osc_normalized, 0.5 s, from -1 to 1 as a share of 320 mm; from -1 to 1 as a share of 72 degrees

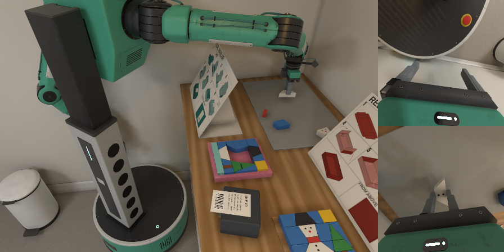R 568 -601 924, -1 0 -100, -85 -52 1, 28. L 85 241 467, -1 0 -100, -64 76 0, 110. Base. Camera -564 -813 1593, 63 45 -63, 55 -83 -5

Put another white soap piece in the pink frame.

[-0.218, 0.010, 0.047, -0.002, -0.001, -0.159, 0.59, 0.000, 0.000, 0.000, 0.000, 0.000, 0.000, -1.00, 0.000, 0.000, 0.000]
